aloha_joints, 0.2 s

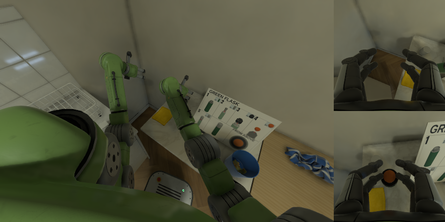R joints -42 18 64 22 110 98 -59, 640 92 239, 66 -26 -71, -37 -93 0, 27, tips 18 -21 147, 18 21 146, -18 22 147, -18 -23 147. L joints 30 -12 84 56 51 -105 103, 603 413 332, 70 5 -71, 7 -100 0, 56, tips 19 36 147, 18 -36 147, -18 -36 146, -18 36 147. Torso joints 724. Base. Camera 101 28 780, 54 20 -82, 35 -94 0
[0.530, -0.207, 1.473, 0.980, 0.898, -1.835, 1.800, 0.45, 0.019, 0.036, 0.147, 0.018, -0.036, 0.147, -0.018, -0.036, 0.146, -0.018, 0.036, 0.147, -0.733, 0.311, 1.114, 0.385, 1.922, 1.716, -1.023, 0.21, 0.018, -0.021, 0.147, 0.018, 0.021, 0.146, -0.018, 0.022, 0.147, -0.018, -0.023, 0.147, 0.724, 0.000, 0.000, 0.000]

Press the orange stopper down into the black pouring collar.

[0.516, -0.214, 1.456, 0.990, 0.893, -1.810, 1.776, 0.54, 0.019, 0.044, 0.147, 0.018, -0.044, 0.147, -0.018, -0.044, 0.146, -0.018, 0.044, 0.147, -0.733, 0.311, 1.115, 0.385, 1.922, 1.717, -1.024, 0.31, 0.018, -0.029, 0.147, 0.018, 0.029, 0.146, -0.018, 0.027, 0.146, -0.018, -0.027, 0.146, 0.724, 0.000, 0.000, 0.000]
